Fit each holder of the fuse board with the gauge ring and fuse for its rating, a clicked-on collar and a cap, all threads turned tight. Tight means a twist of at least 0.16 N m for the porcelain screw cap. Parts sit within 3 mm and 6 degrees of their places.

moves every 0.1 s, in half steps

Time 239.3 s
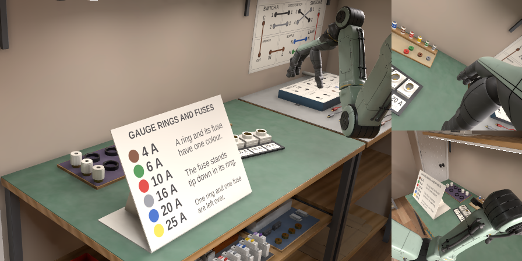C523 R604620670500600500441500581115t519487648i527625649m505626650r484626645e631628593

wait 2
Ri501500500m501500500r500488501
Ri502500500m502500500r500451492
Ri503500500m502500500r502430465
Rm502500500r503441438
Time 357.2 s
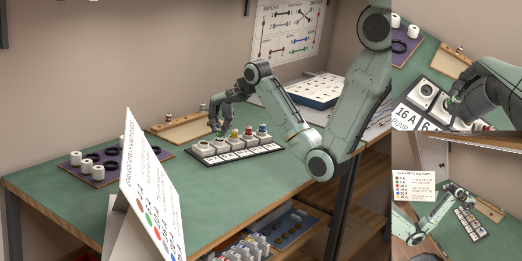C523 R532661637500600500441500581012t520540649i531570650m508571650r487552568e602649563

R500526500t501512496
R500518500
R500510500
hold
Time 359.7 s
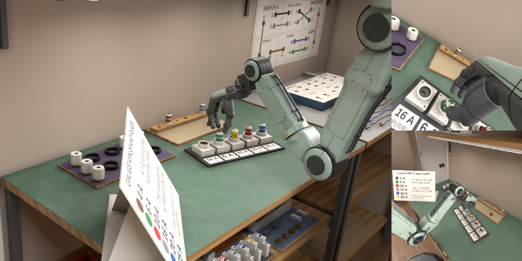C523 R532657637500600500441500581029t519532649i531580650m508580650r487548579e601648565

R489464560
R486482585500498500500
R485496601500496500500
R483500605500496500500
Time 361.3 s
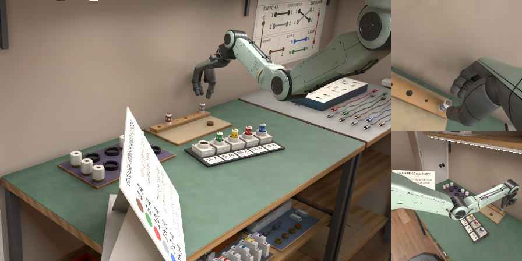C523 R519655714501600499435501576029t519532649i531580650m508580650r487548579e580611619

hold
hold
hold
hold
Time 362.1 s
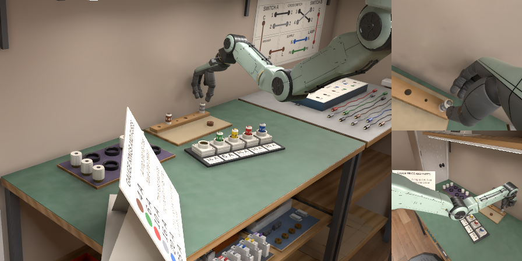C523 R519659715500600500435500576029t519532649i531580650m508580650r487548579e581612619

R499544498
R500536500
R500522500
R500510500
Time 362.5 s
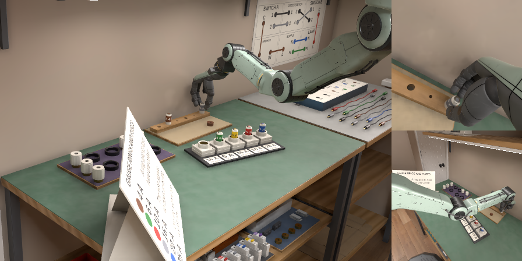C523 R518666715500600500435500576029t519532649i531580650m508580650r487548579e581612618

hold
hold
Rt500502500i500497500m500498500
Rt500505500i500494500m500494500
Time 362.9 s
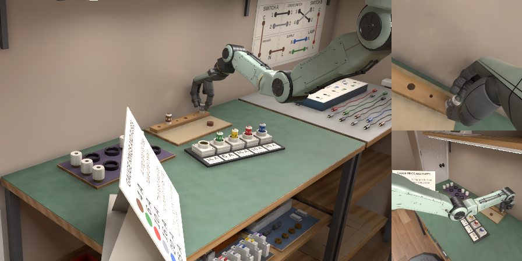C523 R518667715500600500435500576028t519532649i531580650m508580650r487548579e581613618

Rt500505500i500493500
Rt500505500i500493500m500494500
Rt500505500i500493500m500494500
Rt500505500i500493500m500494500
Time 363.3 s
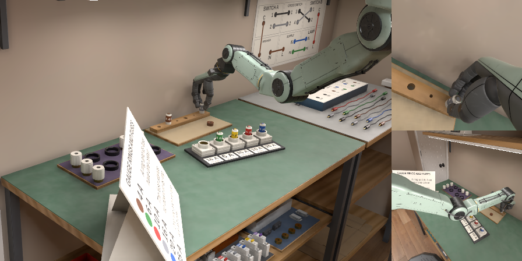C523 R518667715500600500435500576015t519538649i531571651m508573650r487548579e581613618

Rt500501499i500497499m500499499
Rt501506498i499497498m500498498
Rt501512496i499495497m500496497r500500497
Rt501515496i499494498m500494498r500500496
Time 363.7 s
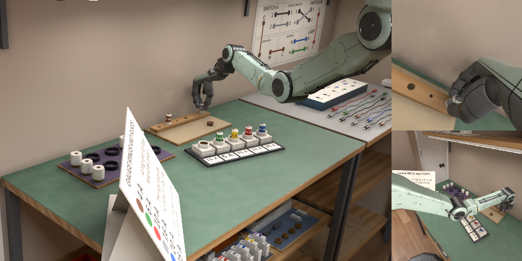C523 R518667715500600500435500576013t519539649i531569650m508571650r487548579e581613618

Rt501513496
Rm500494498r500500497
Rt501512497i498493498r500500497
R500498500r500500497
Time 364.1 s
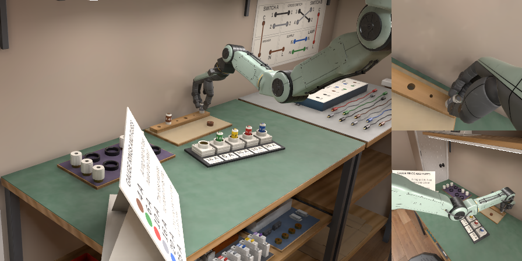C523 R518667715500600500435500576012t519540648i531569650m508572650r487548573e581613618

R500496500r500501497
R500484500r500501497
R500472500
R500470500r500501497
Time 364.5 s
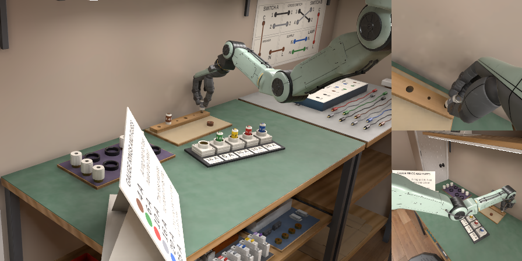C523 R518663715500600500435500576012t519540649i531569650m508572650r487549570e581612618

R501474494
R499466476
R500458453r500502499
R499464431
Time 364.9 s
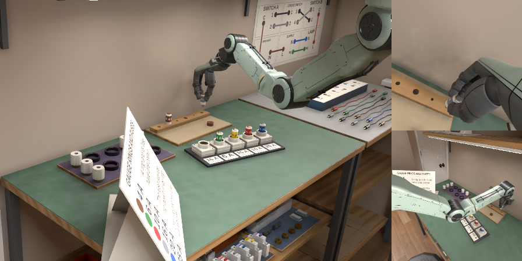C523 R518656710500600501435499576012t519540649i531569650m508572650r487551568e581616615

R500476416
R500486406
R499492401
R499498397
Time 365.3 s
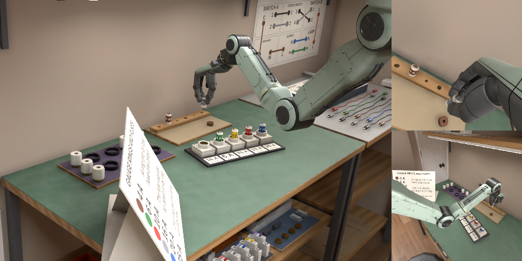C523 R519652690499600501435499576012t519540649i531569650m508572650r487552568e584629602

R499500397
R500502398
R500502398
R500502398
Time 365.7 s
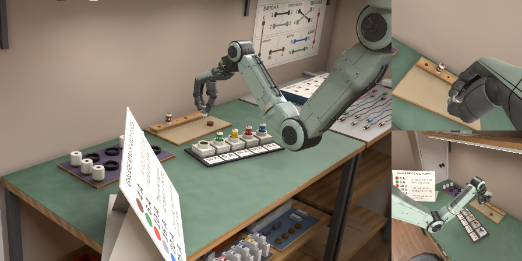C523 R519652665499600501435499576012t519540649i531569650m508572650r487552568e587638587

R500502398
R499502397
R499500397
R499504401
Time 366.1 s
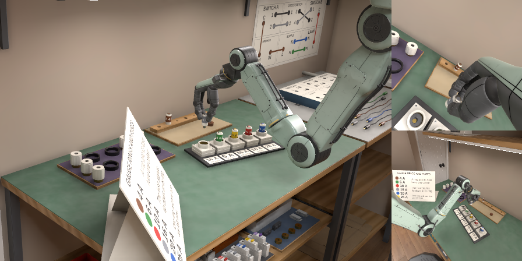C523 R518652642499600501435499576012t519540649i531569650m508572650r487552568e591644574

R498508407
R501516430
R499522458
R499516481
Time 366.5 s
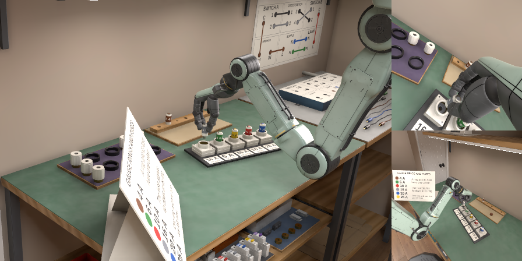C523 R518655629500600501435499576012t519540649i531569650m508572650r487552568e596648564

hold
R500500500497498500500
R500500500
R500500500500500500500
hold
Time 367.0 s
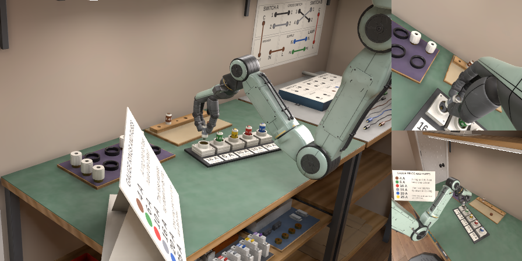C523 R518656629500600500434500575012t519540649i531569650m508572650r487552568e596648564

hold
R499510498
R496524498
R496530498
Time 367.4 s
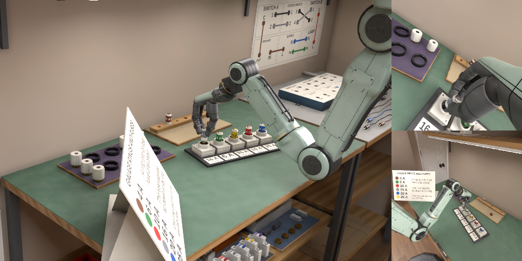C523 R518659628500600500434500575012t519540649i531569650m508572650r487552568e597648563

R499528498
R503524500
R501520502
R501510502
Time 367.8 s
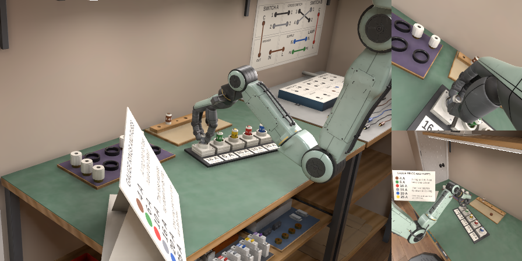C523 R518664628500600500434500575012t519540649i531569650m508572650r487552568e599649562

hold
R500500500
hold
Rt502510497i499494498
Rt501504499i500498499m500498499
Rt500499500i500501500m500501500
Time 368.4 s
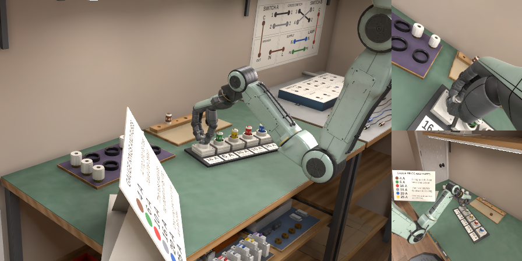C523 R518664628500600500434500575013t520539649i531570650m508572650r487552568e600649561

hold
Rm500501500
Rt500499500i500501500m500501500
Rt500498500i500503500m500502500
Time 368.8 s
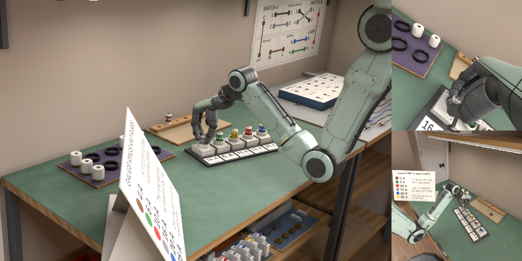C523 R518664628500600500434500575016t520537649i531571651m508574650r487552568e600649561

Rt500494500i499508500m500506500r500499502
Rt500491500i499511500m500509500r500498506
Rt500490500i500512500m500510500r500499506
Rt500490500i500511500m500510500r500499507
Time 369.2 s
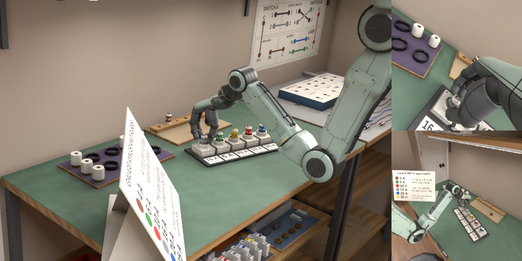C523 R518664628500600500434500575037t519528649i531584650m508584650r487550573e600649561

Rt500489500i500510500m500510500r500499506
Ri500508500m500508500r500498505
Rt500496500
hold
hold
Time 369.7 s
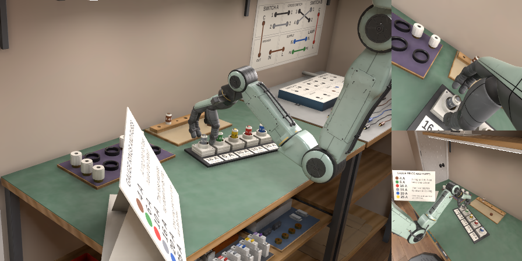C523 R518664628500600500434500575055t519519649i531594651m508593650r487548579e600649561

hold
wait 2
R500488500
R500472500
R500468500
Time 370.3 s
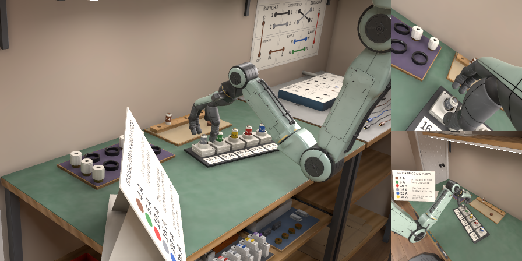C523 R518660628500600500434500575055t519519649i531594650m508593650r487548579e598648562

R500474500
R500476500
R500476500
R500482500
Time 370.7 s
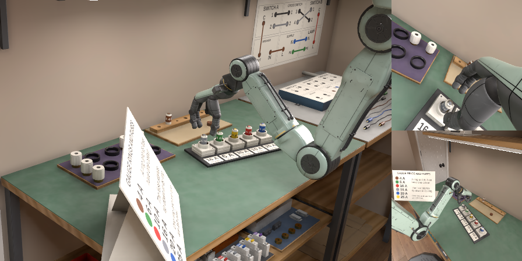C523 R518655628500600500434500575055t519519649i531594650m508593650r487548579e596648564

hold
hold
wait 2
R500502500e503494498
Re508486494
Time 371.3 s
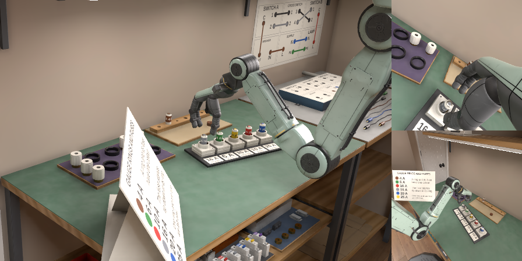C523 R518655628500600500434500575055t519519649i531594650m508593650r487548579e596647564

Re513478491
Re513474488
Re515470487
R500502500e515470487
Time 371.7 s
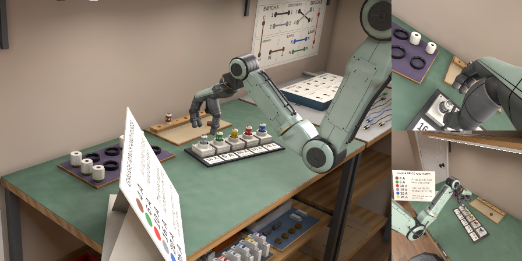C523 R518655628500600500434500575055t519519649i531594651m508593650r487548579e599641562

Re513470488
R500500500e512472489
Re511478492
R500498500
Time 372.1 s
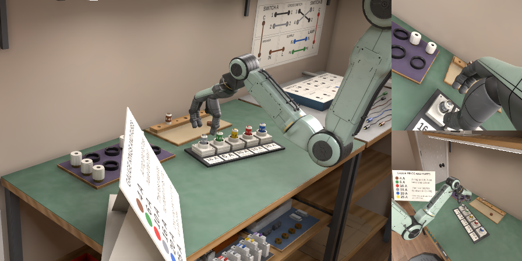C523 R518655628500600500434500575055t519519649i531594651m508593650r487548579e601635560

Re503492498
hold
R500500500
hold
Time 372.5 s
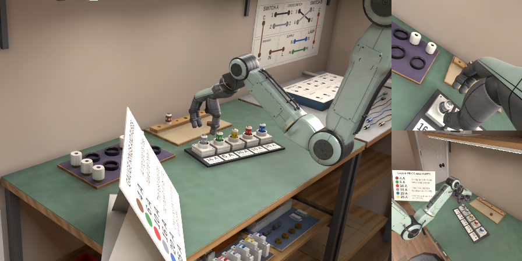C523 R518655628500600500434500575055t519519649i531594650m508593650r487548579e602634560

hold
R483498497500508500500
R462498496500516500500
R441500491500524500500
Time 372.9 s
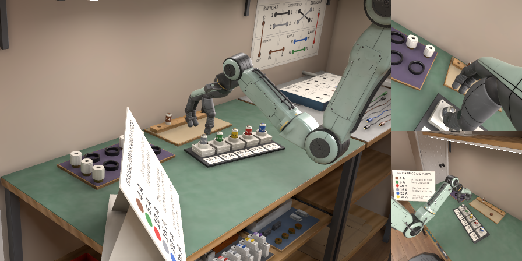C523 R513655628500600500441500581055t519519649i531594650m508593650r487548579e599634561

R427502489500530500500
R420500489502534499500
R420500489503534500500
R422504488501534502500
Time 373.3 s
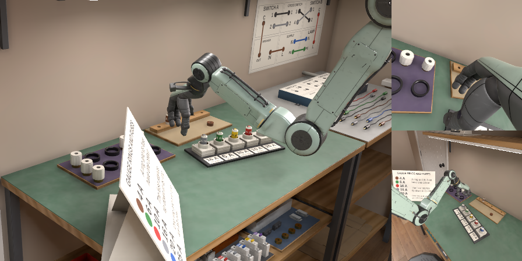C523 R495655625500600500464500593055t519519649i531594650m508593650r487548579e584629563

R422510488500534500500
R423518490500532500500
R428526491501530502500
R452530493501520502500
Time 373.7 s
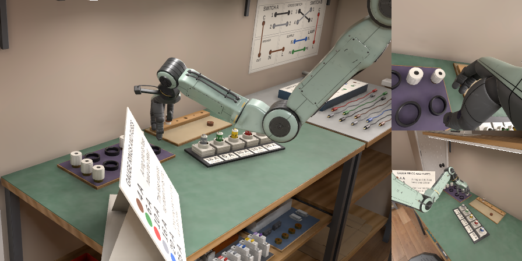C523 R479660623501600500487500599055t519519649i531594650m508593650r487548579e567622565

R478528497501510502500
R494518499
hold
R500500500
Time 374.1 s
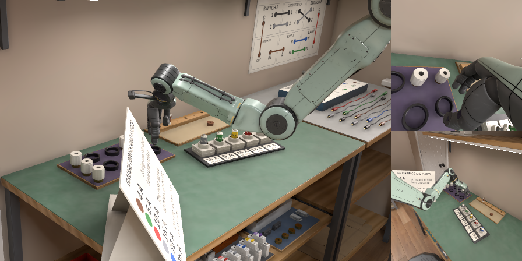C523 R477663623500600501490499599055t519519649i531594650m508593650r487548579e565620565

hold
R500502500
R500514500
R498530501
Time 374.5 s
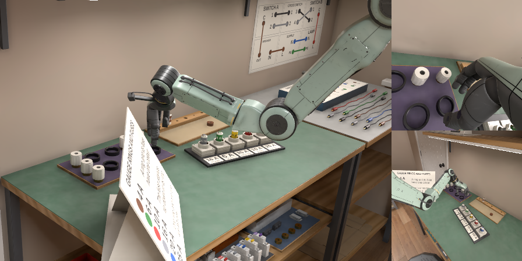C523 R477665623500600501490499599055t519519649i531594650m508593650r487548579e565620565

R498542501
R500544500
R502536499
R500522500
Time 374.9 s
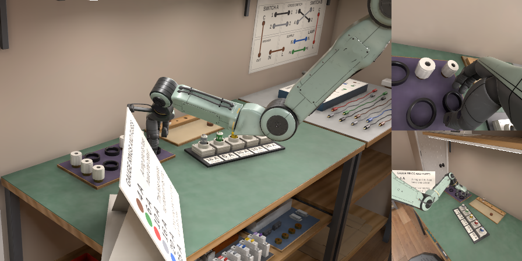C523 R477674623500600501490499599055t519519649i531594650m508593650r487548579e566620565

R500510500
hold
Rm500500499
hold
Rt501503500i500497500m500498500
Rt501506500i500494499m500496500
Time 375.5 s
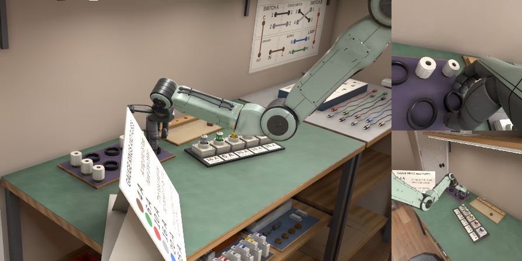C523 R477674623500600501490499599055t519519649i531593651m508593650r487548579e566620565

Rm500495500
Ri500494500m500495500
R501502502t500505500i500496500m500495500
Ri500496500m500495500
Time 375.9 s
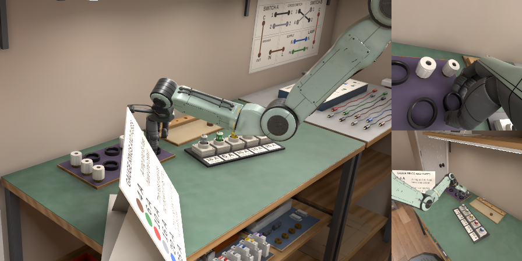C523 R477674623500600500490500599045t519522649i531585650m508586650r487548579e566620565

Rt500500499i500495500m500499500
Ri500495500m500501500
Rt500505499i500499499m500498499
Rt501514499i499497499m500494499r500500498
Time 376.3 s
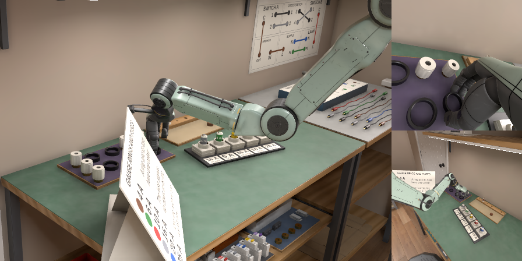C523 R477674623500600501490499599044t519522648i531583650m508585650r487548579e566621565

Rt502522496i499493498m500491497r500500496
Rt502523496i499491498m500490497
Ri499490498m500489497r500500496
Rr500500497
